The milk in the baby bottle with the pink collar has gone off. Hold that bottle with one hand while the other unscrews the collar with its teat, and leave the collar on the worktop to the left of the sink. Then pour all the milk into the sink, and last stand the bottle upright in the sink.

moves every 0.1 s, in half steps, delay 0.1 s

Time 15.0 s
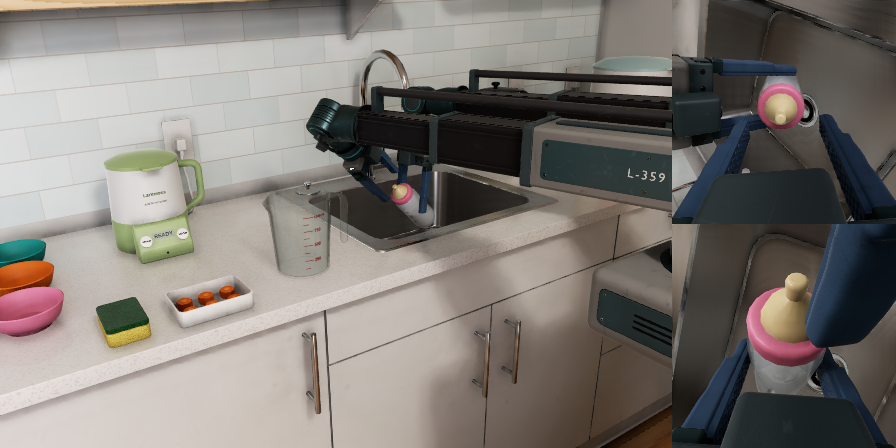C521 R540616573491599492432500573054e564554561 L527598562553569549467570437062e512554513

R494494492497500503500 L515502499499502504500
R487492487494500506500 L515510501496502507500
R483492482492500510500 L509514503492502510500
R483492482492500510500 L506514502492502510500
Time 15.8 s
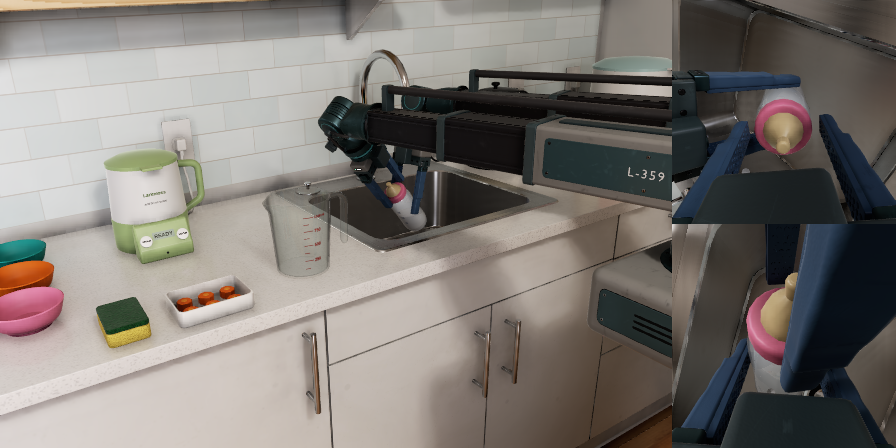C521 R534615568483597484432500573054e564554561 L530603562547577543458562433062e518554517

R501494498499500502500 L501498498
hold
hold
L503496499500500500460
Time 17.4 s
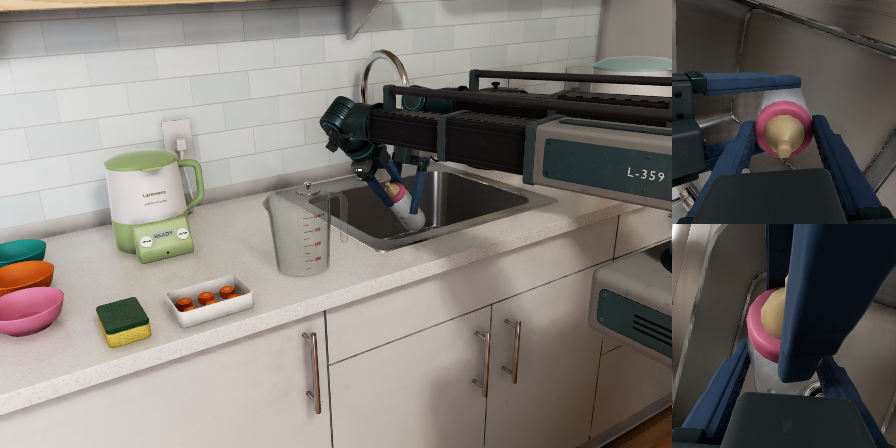C521 R534615568482597484432500573054e564554561 L530603562546578543458562433049e518554517

hold
L501498498498498499500
L501498498490486492500
R501496498 L499498497482472485500
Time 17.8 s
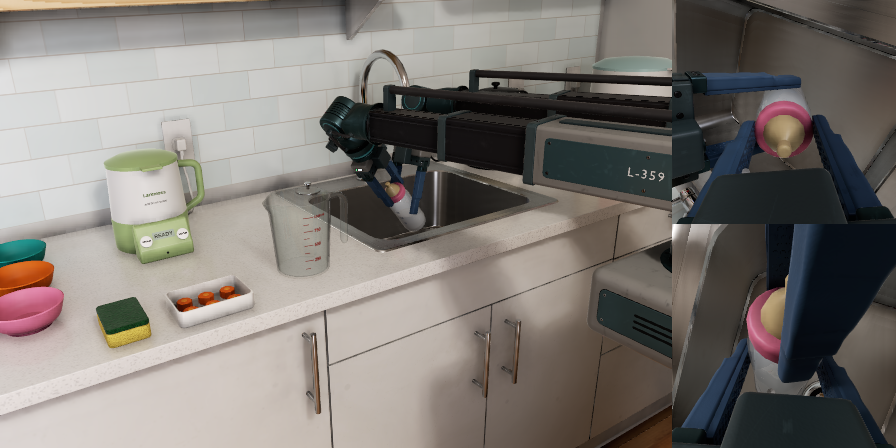C521 R534615567482597483432500573054e564554561 L530603562546578543459562433049e518554517

L499498497472454478500
L499498497464440469500
L501498498454426461500
L501500498450414456500
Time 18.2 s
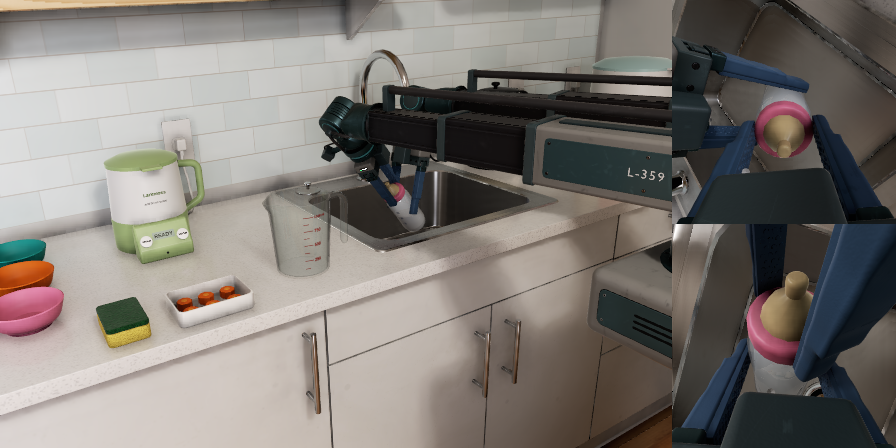C521 R534615567483597483432501573054e564554560 L530603562547577543498549413049e517554517

R504494501 L501500498446410454500
L501500498446412454500
L501500498446412454500
L499502496446410454500
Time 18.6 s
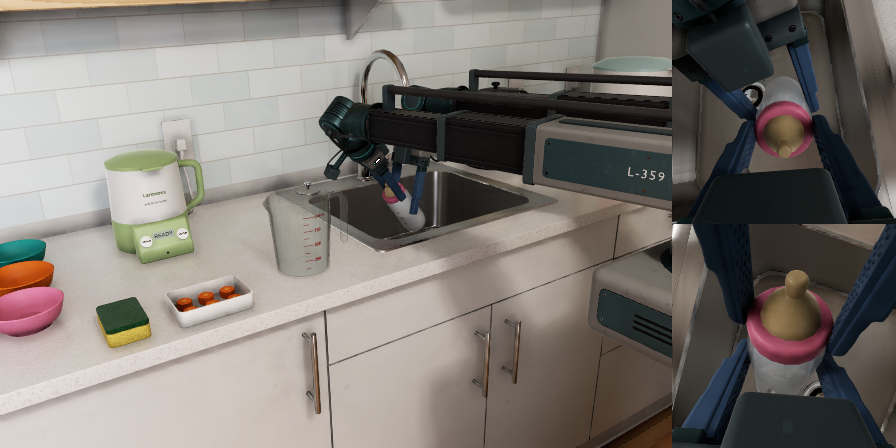C521 R534615567482597484432500573054e564554560 L530603563547577543565504424049e517554516

L501502496446412454500
L501502496446412454500
R503496503 L501502496444410454500
L501502496444410454500
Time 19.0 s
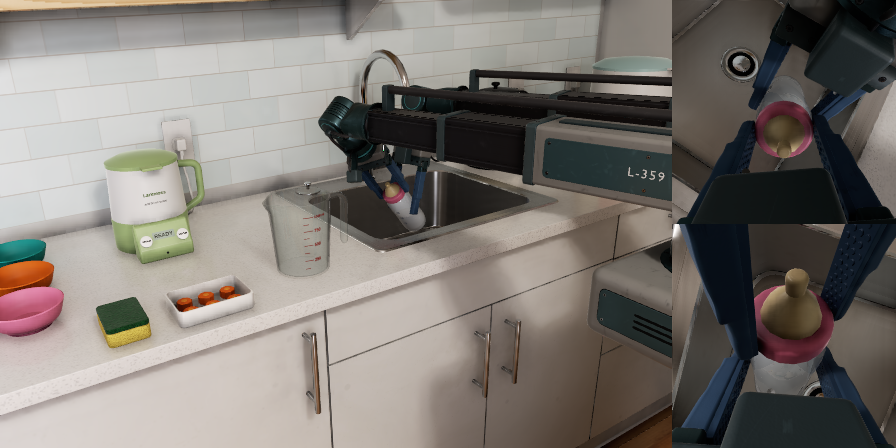C521 R534615567482597484431499573054e564554560 L530602563547577544588460475049e517554516

L502502494446412454500
L504502495446412454500
L504502495446412454500
L503502497444412454500
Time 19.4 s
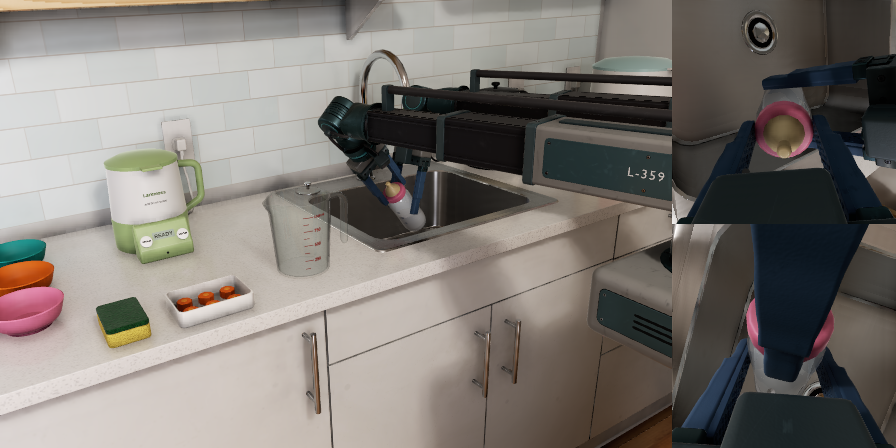C521 R534615567482597484431499573054e565554560 L529602562547577544560436548050e517554516

L503502497446412454500
R501498503501502498500 L504502495446412454500
L504500495446412452500
R501496503 L503498497446412452500
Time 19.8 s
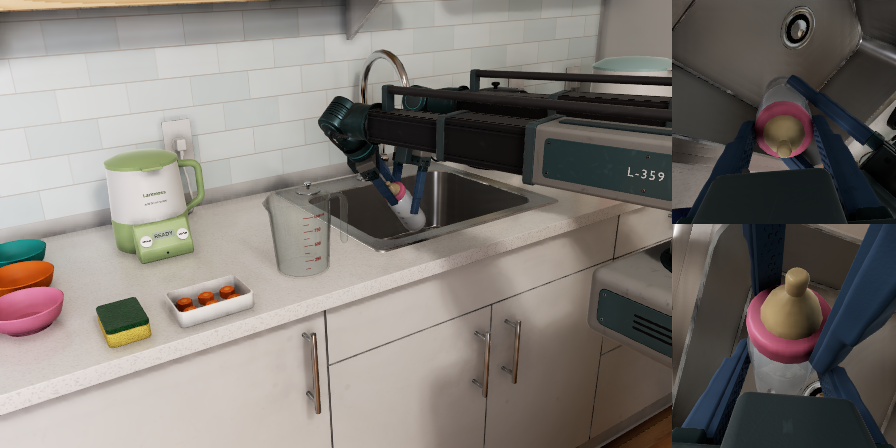C521 R534615567482597484432500573054e564554560 L529603562546577543483460590050e517554516

L505496497446412452500
R503496503 L505496497447412450500
R503496503501500498500 L503496497447414450500
L503494497447414450500
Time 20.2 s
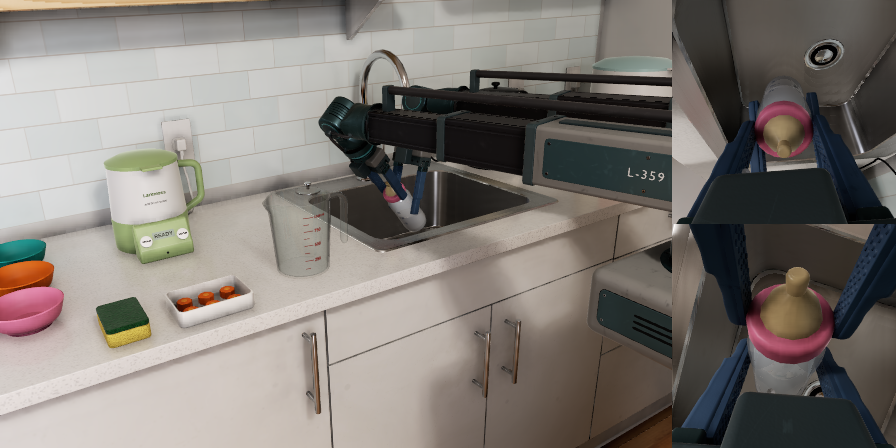C521 R534615568482597484432500573054e564554561 L529603562546577543429503570050e517554516

R504496501503500499500 L503494497447414450500
R504496501 L503494497449416451500
R504496501501502498500 L501494498457426458500
R504496501501500498500 L500494500465440467500
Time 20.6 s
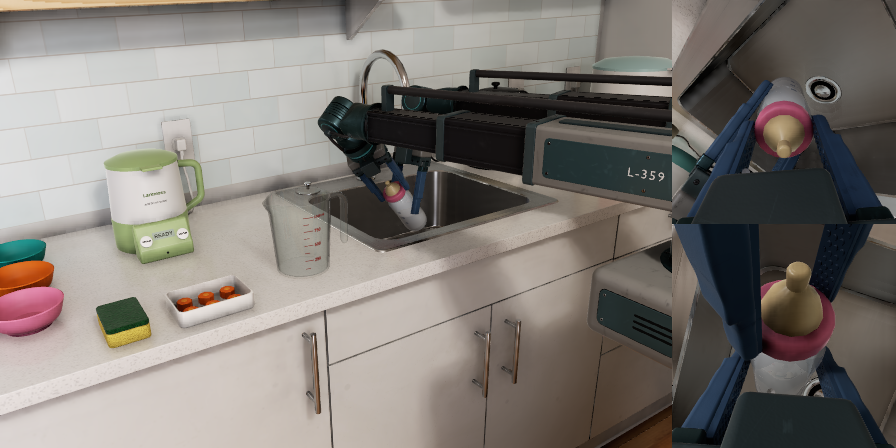C521 R535615568483597485432500573054e564554561 L530602562547577543414550506049e517554516

L502494501475458475500
R504496499 L503494499482472483500
L503496499492484491500
R503496499
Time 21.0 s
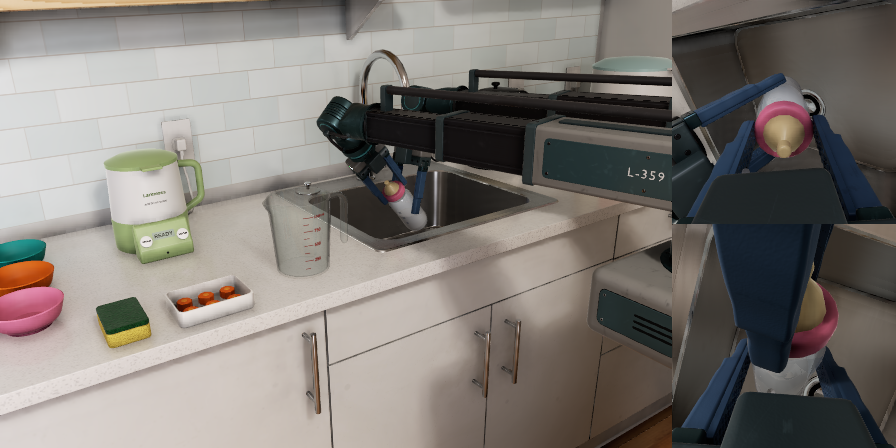C521 R535615569484598485432500573054e564554561 L529602562548576543430563466049e517554516

L503496499500500500500
hold
L497496497
L479494489504502501500
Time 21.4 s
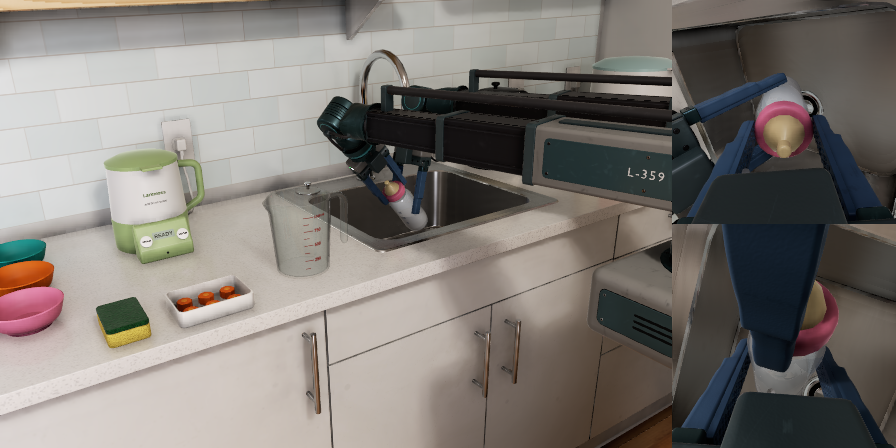C521 R535615569484598485432500573054e564554561 L529602562548576544432563464049e516554516

L452496480507506504500
L417510476504512518500
L388528477499514534500
L375536477495516540500
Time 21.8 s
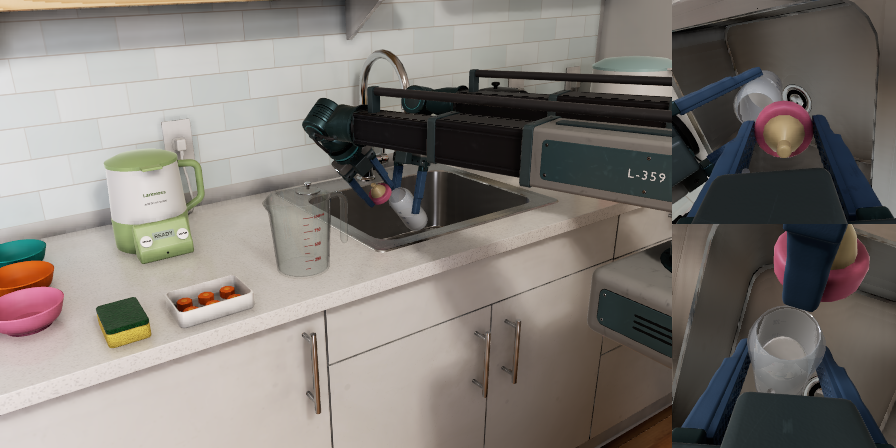C521 R535615569484598485432500573054e564554561 L516604558543579543424558470049e505554513

L373534476494518542500
L374530474490522543500
L378528474485522544500
L398526476476522540500
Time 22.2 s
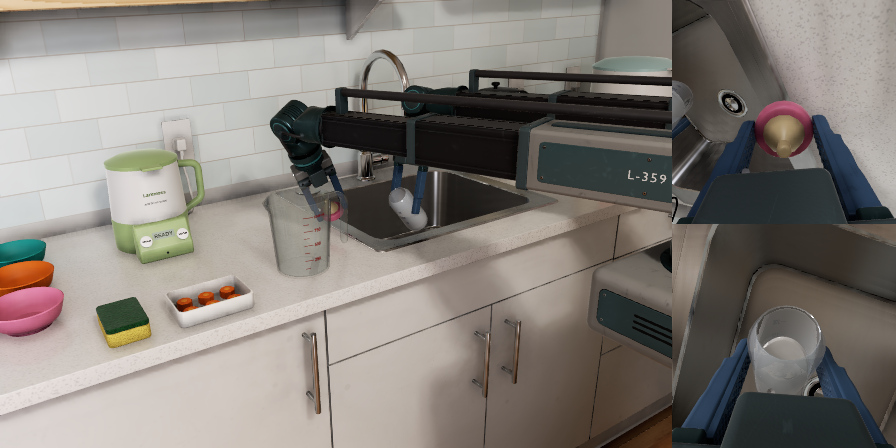C521 R535615569484598485432500573054e564554561 L491611554525590535408533479049e494554515

L425522479467522535500
L458514486466516525500
L484504492470508515500
L499500496478502509500
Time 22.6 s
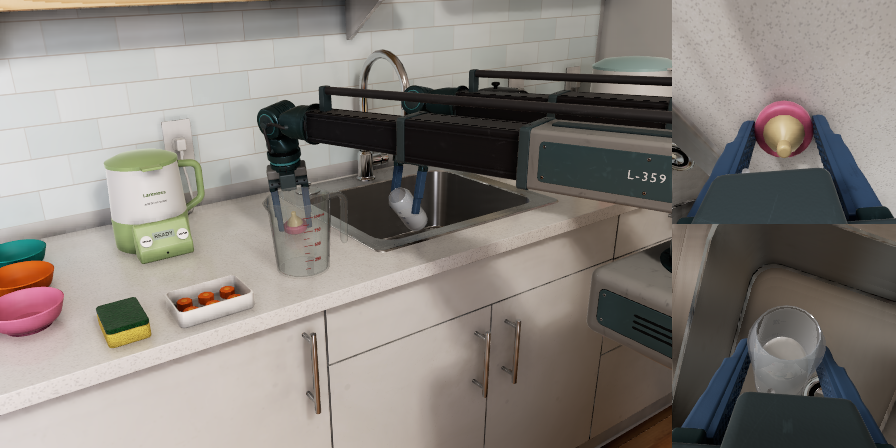C521 R535615569484598485432500573054e564554561 L473617549505599512401506490049e489554524

L503496499485502506500
L503496499493500502500
hold
L504496499500500500500
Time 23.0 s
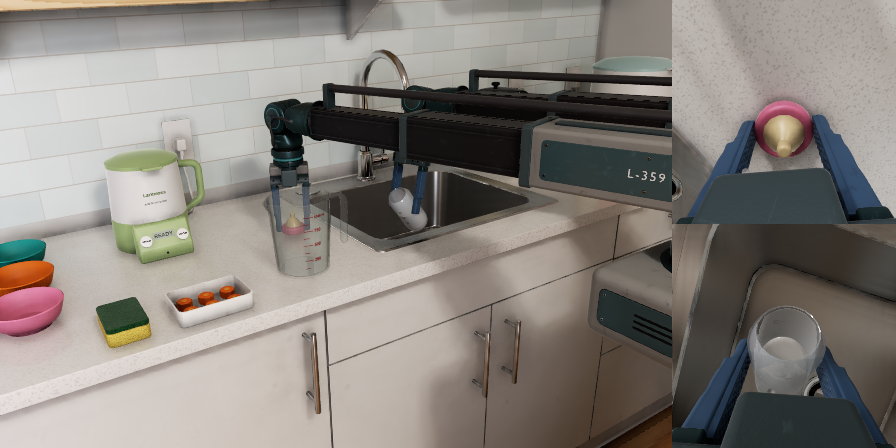C521 R535615569484598485432500573054e564554561 L473617549500600500400500491049e490554531

hold
hold
hold
R503498499 L500498500
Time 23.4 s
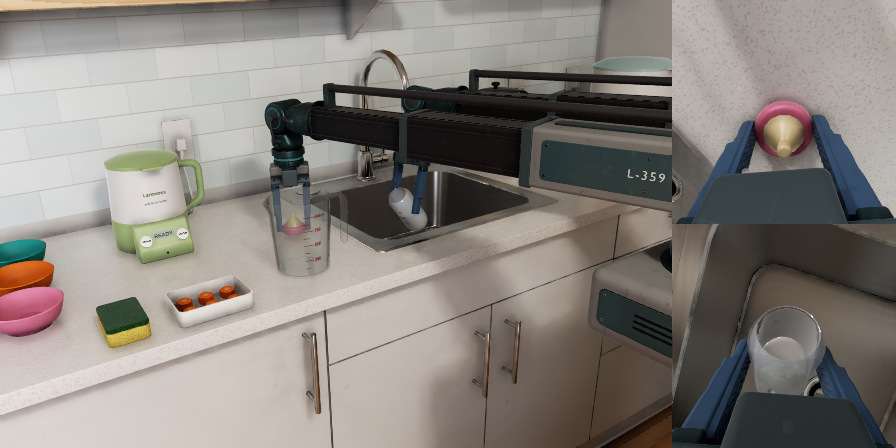C521 R535615569484598485432500573054e564554561 L473617549500600500400500491049e491554531

R503500499 L500500500
R502502501 L503502499
R502502501 L503502499
R503502499 L503502499
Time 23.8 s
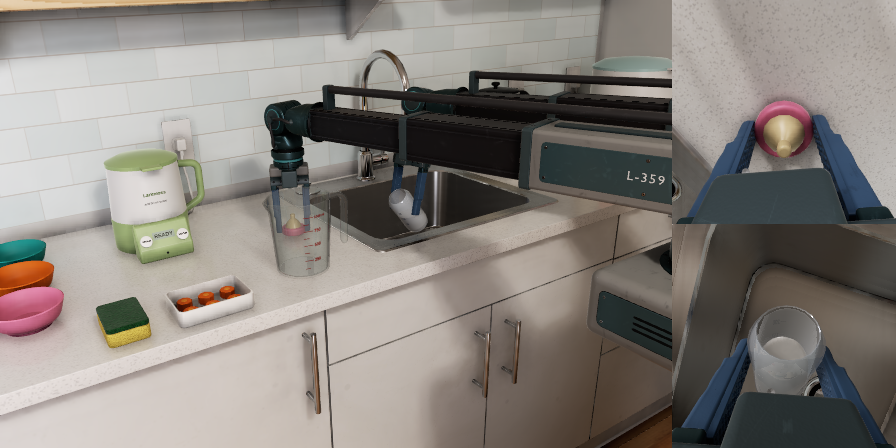C521 R535617569484598485432500573054e564555561 L473618549501600500400501491049e490555531

R503504499 L503504499
R503504499 L503504499
R501504498 L503504499
R500494500e499498502 L500494500e499498502
